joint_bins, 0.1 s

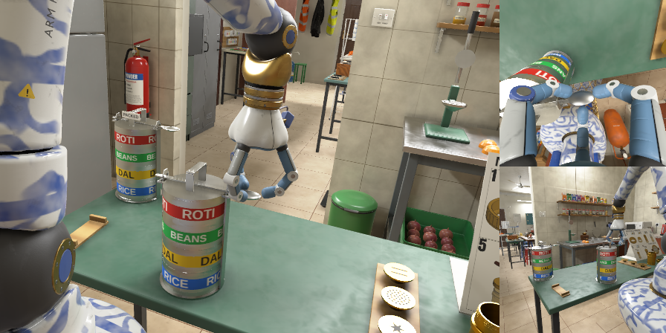R joints -25 11 -43 113 9 61 108, 419 -87 195, -4 2 -100, -64 -77 1, 34, tips 0 -25 133, 21 12 132, -22 13 133. Torso joints 496. Base. Camera -127 -288 474, 87 33 -37, 39 -92 9

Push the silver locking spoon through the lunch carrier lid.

128 128 128 128 128 128 128 89 128 128 128 128 128 127 128 128 128 128 128 128 128
